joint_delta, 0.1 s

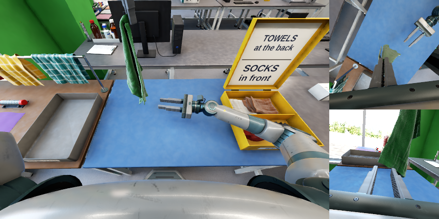R joints 39 46 -66 117 -58 17 -70, 507 18 181, 19 98 -7, 98 -19 0, 38. L joints 124 25 -91 84 -66 103 12, 609 114 527, 11 0 -99, -76 -64 -8, 3. Torso joints 741. Base. Head 0 54. Camera 128 -1 656, 58 0 -81, 0 -100 0

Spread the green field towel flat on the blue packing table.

R619522294563444273574500 L500500500499500500498499 B500500500
